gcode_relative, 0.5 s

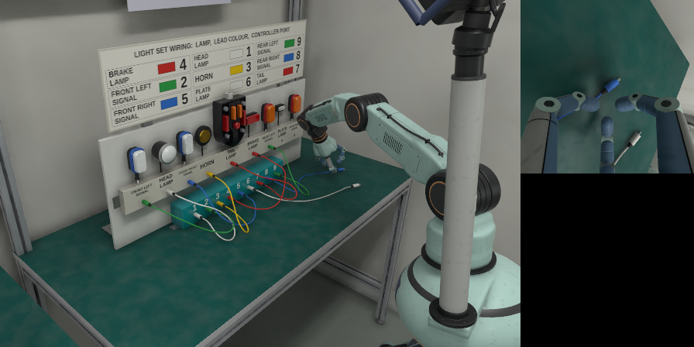R 519 -440 33, -25 -45 -86, -97 4 26, 26, tips 0 -21 133, 18 10 133, -18 10 133. Base. Camera -205 989 774, 54 -71 -44, -79 -62 2

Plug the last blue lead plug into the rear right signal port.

G91 G1 X-0.8 Y-26.8 Z-23.7 A0.5 B0.0 C-0.4 S15.1
M100 (thumb) 0.0 5.5 -0.2
M100 (index) -5.5 -3.4 0.4
M100 (middle) 5.7 -3.5 -0.1
